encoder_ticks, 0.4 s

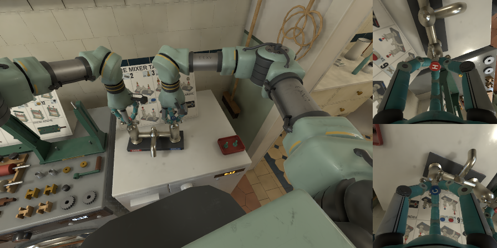R joints 90 31 -93 95 -124 105 149, 524 -147 1021, 0 0 -100, 48 88 0, 18, tips 0 -16 147, 16 8 146, -15 9 146. L joints 99 7 -111 67 -100 90 -153, 585 23 1021, 0 0 -100, -100 5 0, 18, tips 0 17 146, 14 -9 146, -15 -7 146. Torso joints 453. Base. Head -22 49. Camera 101 -31 1485, 61 -25 -75, -38 -93 0
3072,2406,988,3131,641,3242,3749,18,0,-16,147,16,8,146,-15,9,146,3172,2124,782,2807,906,3069,308,18,0,17,146,14,-9,146,-15,-7,146,453,0,0,2048,1796,2602

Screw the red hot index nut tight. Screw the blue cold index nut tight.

3075,2405,987,3130,644,3243,3739,21,0,-19,147,17,8,146,-17,11,146,3174,2124,782,2807,907,3072,316,21,0,20,146,16,-10,145,-17,-9,146,453,0,0,2048,1797,2602
